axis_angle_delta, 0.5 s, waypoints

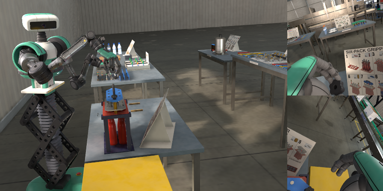R 564 -301 483, 1 -1 -100, 98 -21 1, 46, tips 15 16 124, 24 78 125, 6 77 125, -10 40 66, -21 39 59. L 473 81 368, 45 -24 -86, -83 -46 -31, 24, tips 14 -26 124, 23 -64 125, 5 -65 125, -10 -43 56, -22 -41 51. Base. Camera 1010 -1846 799, -17 95 -28, 99 16 -5

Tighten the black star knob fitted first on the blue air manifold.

right position: 0.1 0.0 0.0; gripper: 4.6; thumb: 0.0 0.0 0.0; index: 0.0 0.1 0.0; middle: 0.0 0.0 0.0; ring: 0.0 0.0 -0.1; little: 0.0 0.0 0.0
left position: 0.4 -11.6 1.3; rotation: 0.45 0.89 0.06 15.8; gripper: 0.9; thumb: 0.3 -2.2 -0.6; index: -0.1 1.0 -0.3; middle: 0.1 1.0 -0.4; ring: 0.0 0.1 0.0; little: 0.1 0.1 0.1
base: 0.0 0.0 0.0
